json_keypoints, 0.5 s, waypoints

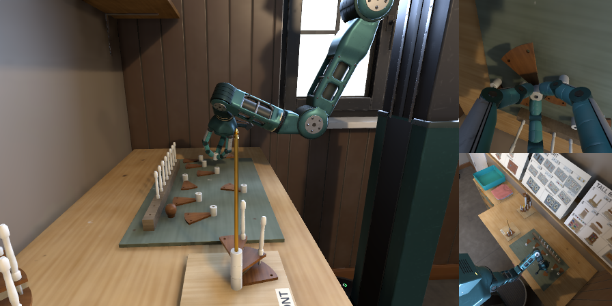R 490 -118 70, 22 -26 -94, 33 93 -18, 12, tips 0 -12 151, 13 7 151, -14 8 152. Base. Camera 473 779 337, -3 -96 -28, -100 3 -1
{"arm": {"points": [464.0, -87.1, 182.6, 484.8, -132.8, 72.4, 495.6, -103.1, 66.8], "thumb": [0.0, -11.9, 151.1], "index": [12.9, 7.5, 151.0], "middle": [-14.0, 8.1, 151.6]}, "base": [0.0, 0.0, 0.000]}

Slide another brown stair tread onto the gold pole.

{"arm": {"points": [452.1, 77.2, 244.9, 492.5, 55.1, 133.7, 487.2, 74.0, 129.8], "thumb": [0.0, -3.6, 146.6], "index": [3.0, 1.5, 145.9], "middle": [-1.8, 0.5, 144.5]}}
